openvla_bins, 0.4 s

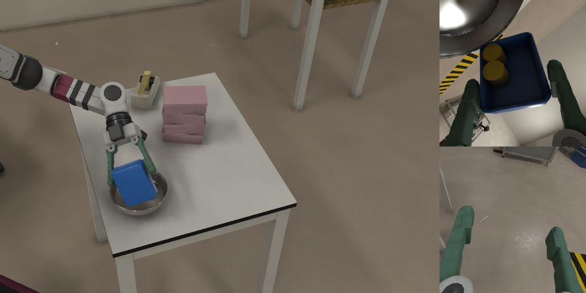R -448 414 893, 91 28 31, 4 68 -74, 100. L -214 70 1286, 27 93 -26, 93 -32 -17, 90. Camera 1071, 5 -72 -69

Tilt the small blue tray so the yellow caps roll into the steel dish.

128 128 128 128 128 128 255 133 128 133 110 99 135 208
